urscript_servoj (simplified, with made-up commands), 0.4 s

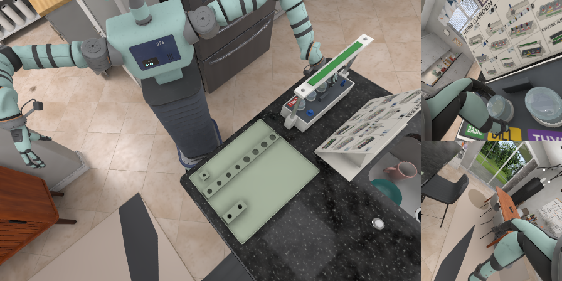R joints 79 110 -61 111 -111 81 -167, 415 -438 1315, 1 0 -100, 98 -18 1, 81, tips 13 -10 103, 18 89 104, 3 90 105. L joints 59 108 -111 88 51 -22 109, 293 720 1021, 9 1 -100, -50 -86 -6, 53, tips 12 -6 105, 20 -72 105, 5 -72 105. Torso joints 395. Base. Camera 840 128 1904, -44 -1 -90, 25 96 -13
right: servoj([1.3754, 1.9204, -1.0620, 1.9411, -1.9359, 1.4123, -2.9169])
right: rq_move(0)
right: set_thumb([0.013, -0.010, 0.103])
right: set_index([0.018, 0.089, 0.104])
right: set_middle([0.003, 0.090, 0.105])
left: servoj([1.0240, 1.8868, -1.9354, 1.5312, 0.8845, -0.3858, 1.9099])
left: rq_move(86)
left: set_thumb([0.012, -0.006, 0.105])
left: set_index([0.020, -0.072, 0.105])
left: set_middle([0.005, -0.072, 0.105])
set_torso([0.395])
set_base([0.000, 0.000, 0.0000])

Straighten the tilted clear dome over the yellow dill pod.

left: servoj([1.0595, 1.9435, -1.9073, 1.5683, 1.0207, -0.4293, 1.7644])
left: rq_move(72)
left: set_thumb([0.012, -0.004, 0.105])
left: set_index([0.020, -0.075, 0.105])
left: set_middle([0.005, -0.075, 0.105])
